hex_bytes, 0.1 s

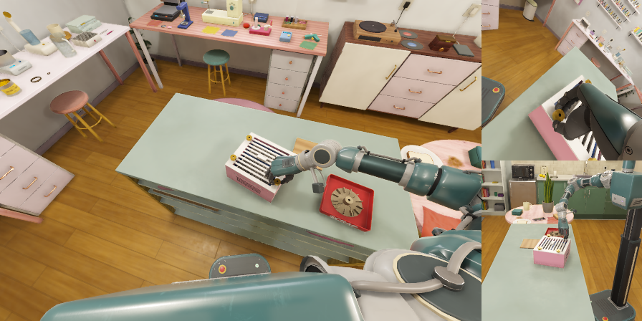R 138 606 284, 0 100 1, -99 -1 17, 19, tips 15 27 124, 24 61 126, 6 61 125, -10 41 57, -22 42 51. Base. Head -5 58. Camera 738, 0 85 53, 100 0 0

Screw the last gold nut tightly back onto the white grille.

7FC8048007FE80298FF5C800800800800800800800800800800800800800800800800800800800800
